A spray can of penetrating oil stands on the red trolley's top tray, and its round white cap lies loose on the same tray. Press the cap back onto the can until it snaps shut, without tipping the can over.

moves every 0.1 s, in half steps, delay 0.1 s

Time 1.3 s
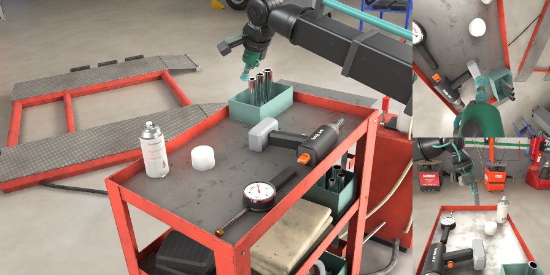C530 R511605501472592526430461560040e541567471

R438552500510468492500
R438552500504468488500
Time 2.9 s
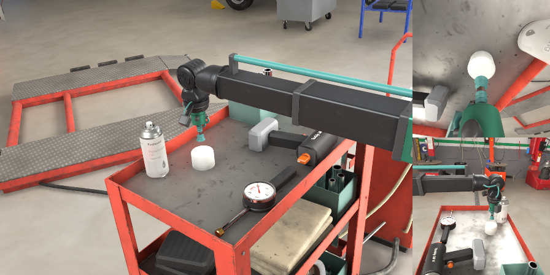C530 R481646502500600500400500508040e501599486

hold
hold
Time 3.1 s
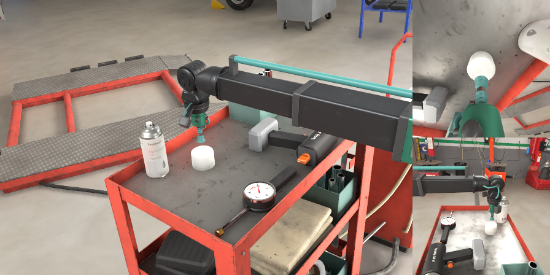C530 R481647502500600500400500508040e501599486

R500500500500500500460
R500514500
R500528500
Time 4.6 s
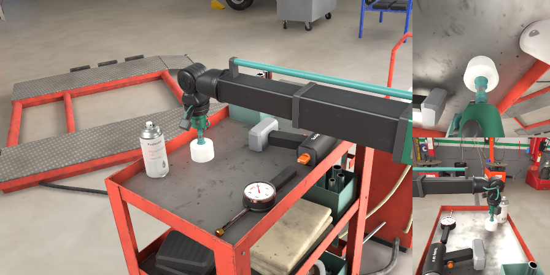C530 R481644502500600500400500508000e501595486

R500396500
R496394500
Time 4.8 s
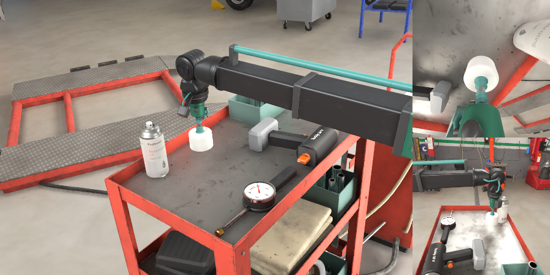C530 R481634502500600500400500508000e501585486

R479398495
R459406492
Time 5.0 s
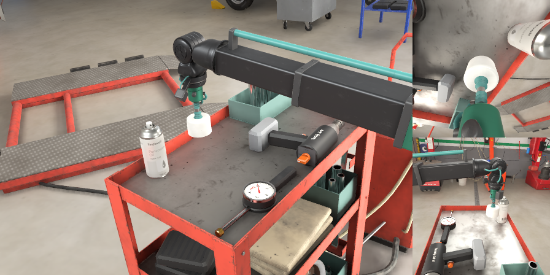C530 R481623501500600500400500508000e499576486

R430434486
R410466483
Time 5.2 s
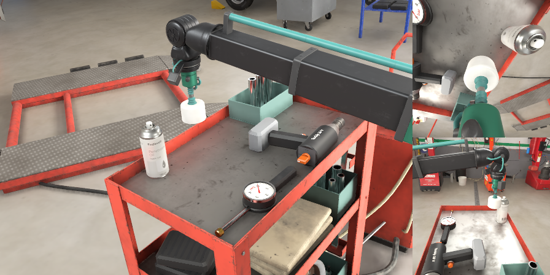C530 R475613501500600500400500508000e492569485

R403488482
R412500482
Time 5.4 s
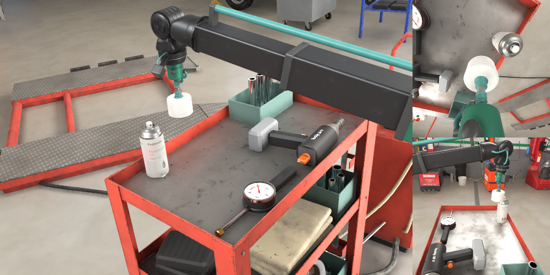C530 R465611499500600500400500508000e482567484

R430504486
R444504487
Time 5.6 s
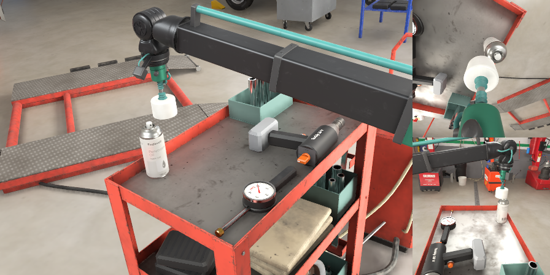C530 R456611497500600500400500508000e474567483

R463504493501500502500
R477502496
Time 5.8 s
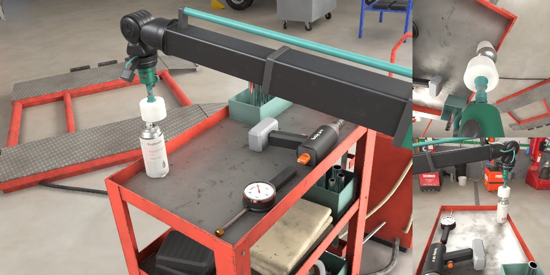C530 R450611496500600500400500508000e470567483

R490500497
hold
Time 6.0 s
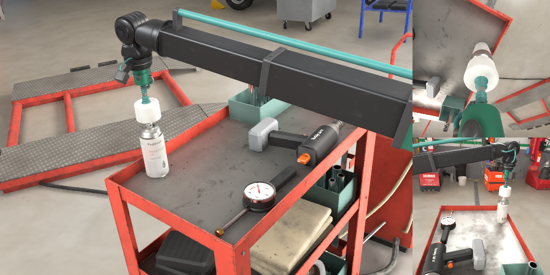C530 R449612496500600500400500508000e469568482

hold
hold
R502516499
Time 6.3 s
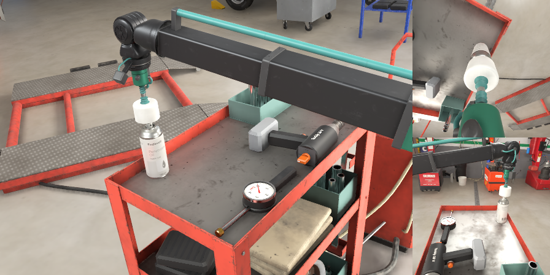C530 R448611496500600500400500508000e469568482

R502534499
R501544502
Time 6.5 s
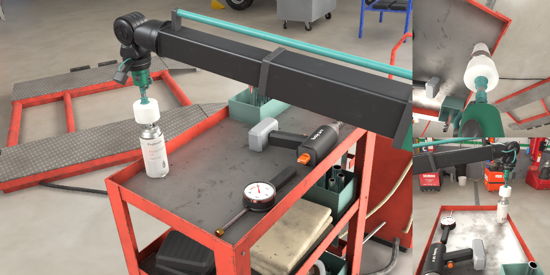C530 R449614495500600500400500508000e470571482

R501542502
R500532500
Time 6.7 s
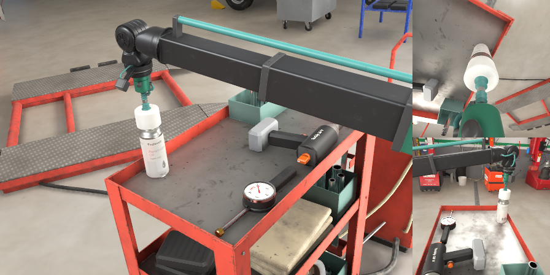C530 R449618496500600500400500508000e470575482

R500522500
R500518500
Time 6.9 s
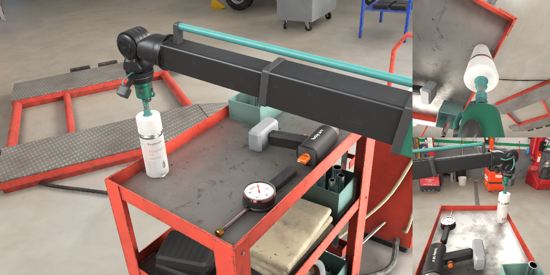C530 R449621496500600500400500508000e470577482

R500520500
R500526500
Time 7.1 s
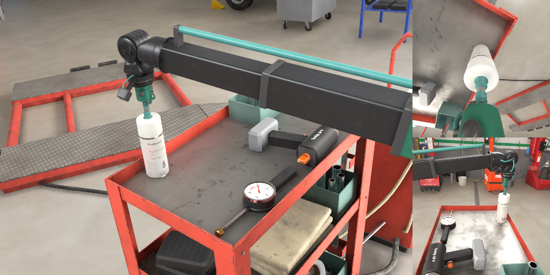C530 R449622496499600500400499508000e470578482

R500536500
R500540500
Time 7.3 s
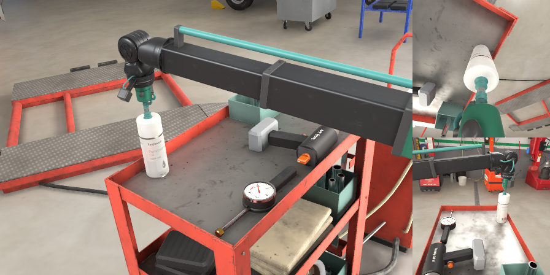C530 R449623496499600500400499508000e470579482

R500540500
hold
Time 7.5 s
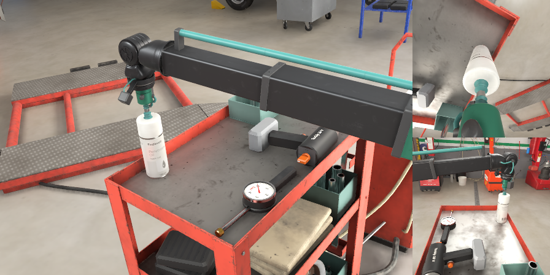C530 R449625495499600500400499508000e470580482

hold
R500524500
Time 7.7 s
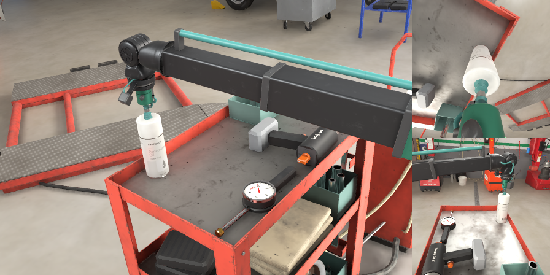C530 R449625495499600500400499508000e469580482

R500514500
R500506500
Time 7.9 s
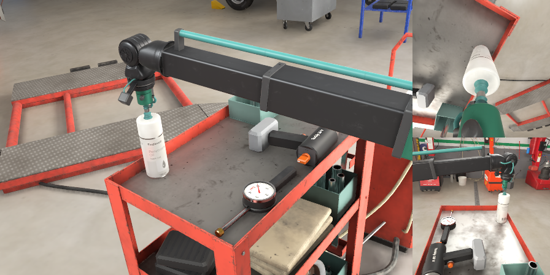C530 R449625496499600500400499508000e470580482

R500498500
R500492500
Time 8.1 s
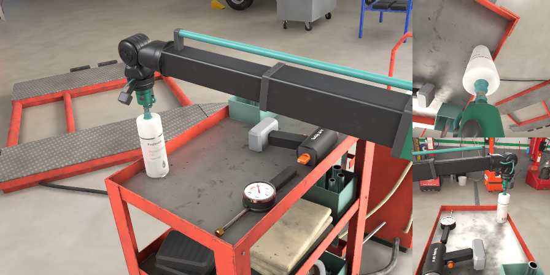C530 R449625496500600500400500508000e470579482

R500488500
R502488499
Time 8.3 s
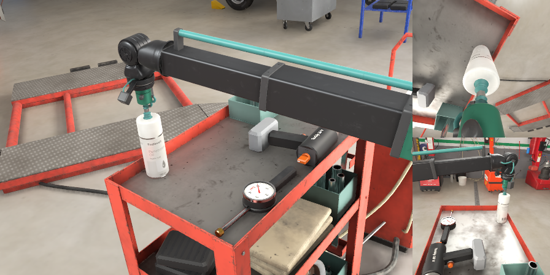C530 R449624496500600500400500508000e470578482

hold
hold
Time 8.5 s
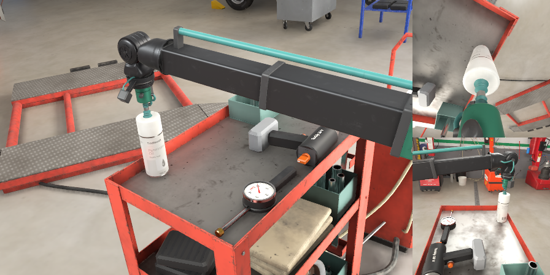C530 R449623495500600500400500508000e470578482

hold
R500502500
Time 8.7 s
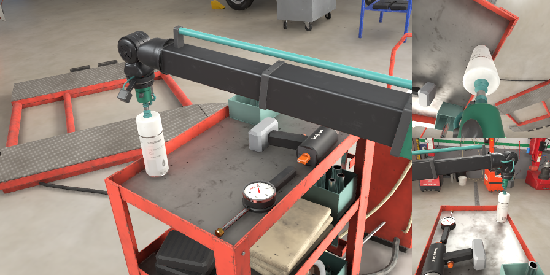C530 R449623496500600500400500508000e470578482

R500508500
R500508500
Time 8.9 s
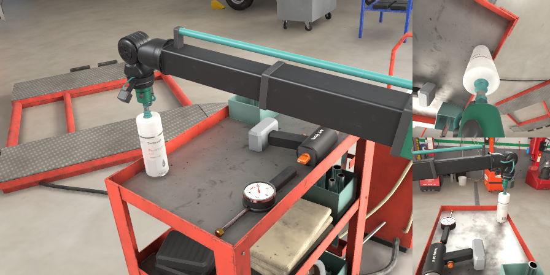C530 R449624496500600500400500508000e470579482

R500502500500500500530
R500502500
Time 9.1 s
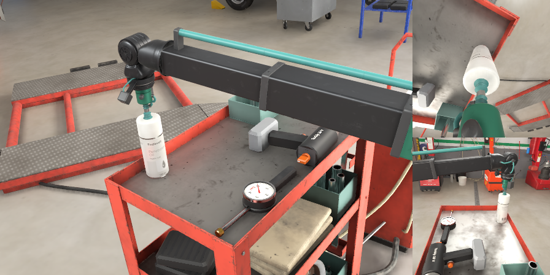C530 R449624496500600500400500508000e470579482

hold
hold
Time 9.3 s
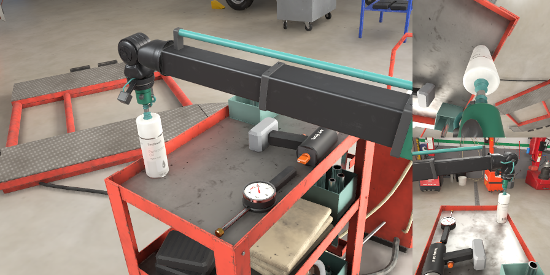C530 R449624496500600500400500508040e470579482

hold
hold
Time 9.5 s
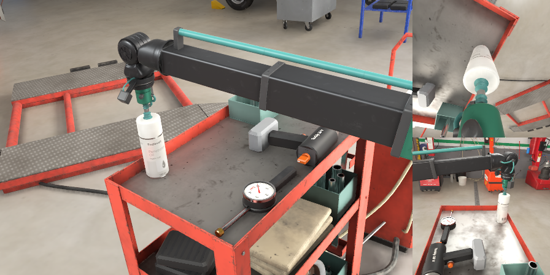C530 R449624496500600500400500508040e470579482

hold
R502496499
R502484499
R502468499504500505500
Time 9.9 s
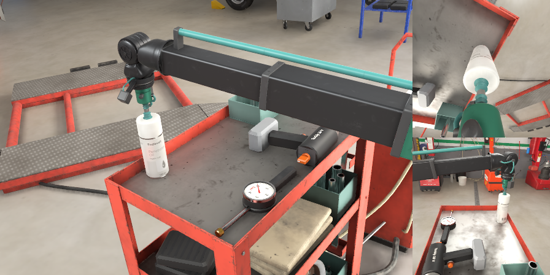C530 R449623495500600500400500508040e470577482

R502454499509500514500
R504438499516500524500
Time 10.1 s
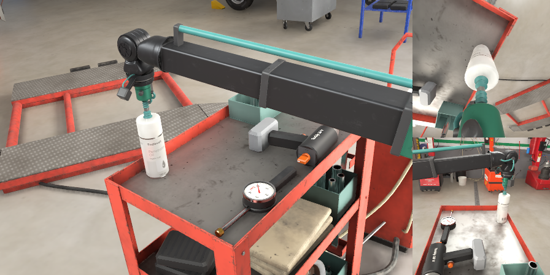C530 R449619496497600502400497508040e472573480

R506432498518500530500
R510430494519500533500
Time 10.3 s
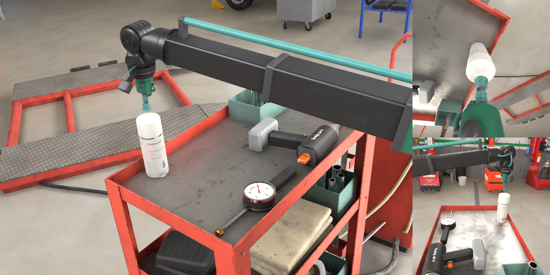C530 R449613495488599508401487507040e477568477

R517432489519500533500
R526440484518500530500
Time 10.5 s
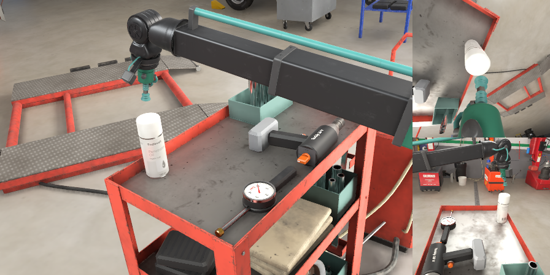C530 R450605494476596515403475506040e484563473

R530448482516500524500
R521472488509500514500
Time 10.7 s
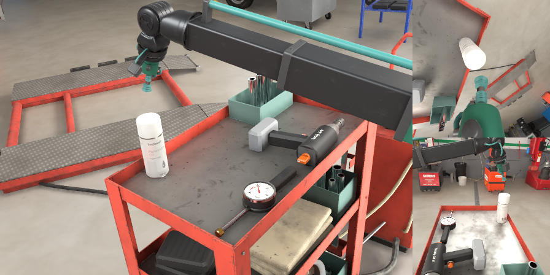C530 R453599493467592521406465504040e491560468

R507490495
hold
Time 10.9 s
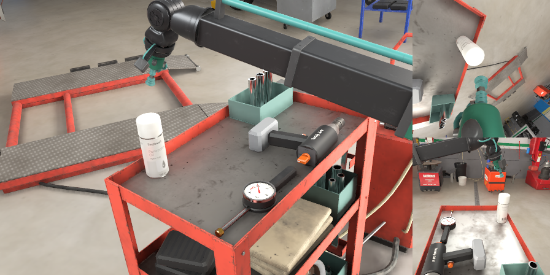C530 R455596491463590524408461503040e493559467

hold
hold
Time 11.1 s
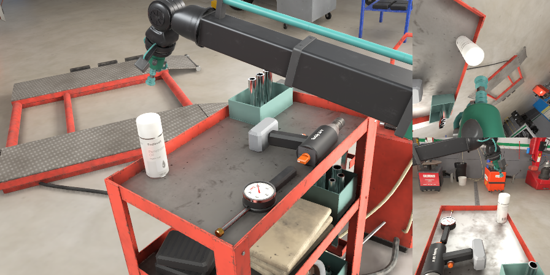C530 R455597491463590524408462503040e493559467

hold
hold
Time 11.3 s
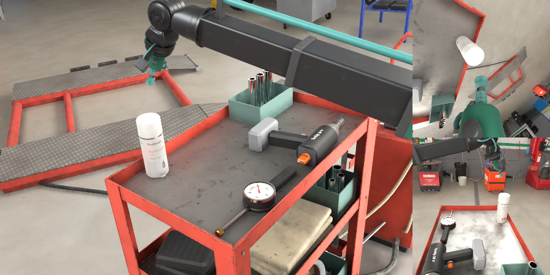C530 R455597491463590524408462503040e493559467

hold
hold
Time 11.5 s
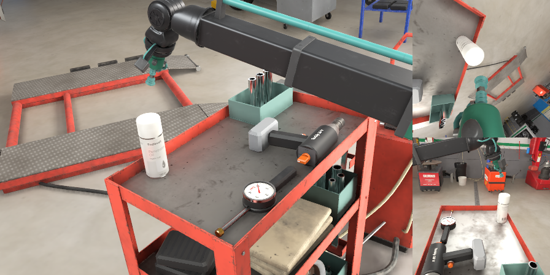C530 R455597491463590524408462503040e493559467

hold
hold
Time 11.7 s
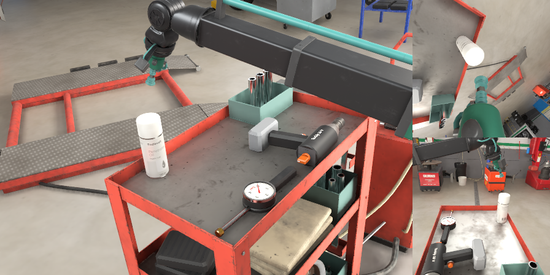C530 R455597491463590524408462503040e493559467

hold
hold
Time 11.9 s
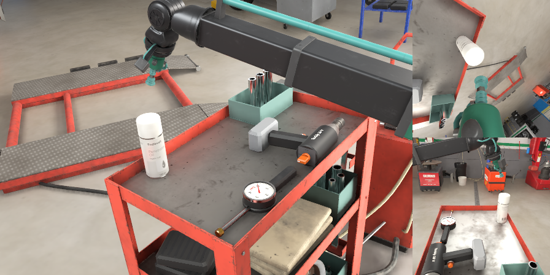C530 R455597491463590524408462503040e493559467

done
